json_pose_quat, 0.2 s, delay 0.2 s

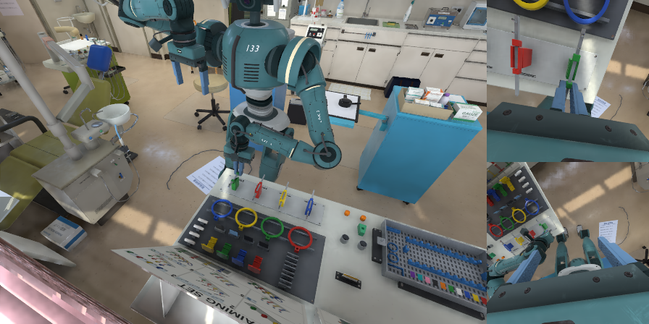R 352 -4 1228, 0 0 -100, 0 -100 0, 110. L 306 142 889, 10 3 -99, 26 -97 -1, 10. Base. Camera 780 549 1533, -57 -46 -69, -63 78 0
{"right": {"position": [0.352, -0.004, 1.228], "rotation": [0.000, -1.000, 0.000, 0.000], "gripper": 0.110}, "left": {"position": [0.306, 0.142, 0.889], "rotation": [0.010, -0.990, -0.129, -0.053], "gripper": 0.010}, "base": [0.000, 0.000, 0.000]}

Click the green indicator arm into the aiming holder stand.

{"left": {"position": [0.305, 0.140, 0.887], "rotation": [0.009, -0.990, -0.133, -0.054], "gripper": 0.000}}
